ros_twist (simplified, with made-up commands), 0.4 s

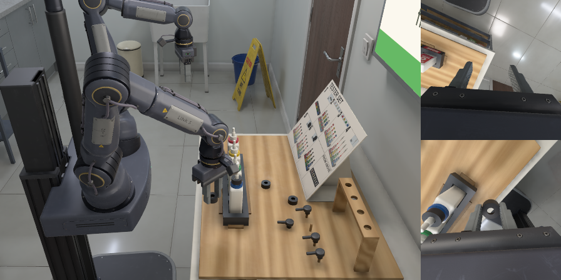R 374 -241 157, 0 -1 -100, -79 -61 0, 31. L 320 328 295, 0 0 -100, -23 97 0, 67. Base. Camera 292 -1119 907, 7 84 -53, 100 -9 0

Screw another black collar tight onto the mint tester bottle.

right_twist: {linear: {x: 0.106, y: 0.180, z: 0.114}, angular: {x: 0.00, y: 0.00, z: 1.08}}
right_gripper: {position: 0.019}
left_twist: {linear: {x: 0.000, y: 0.000, z: 0.000}, angular: {x: 0.00, y: 0.00, z: 0.00}}
left_gripper: {position: 0.067}
cmd_vel: {linear: {x: 0.000, y: 0.000}, angular: {z: 0.000}}
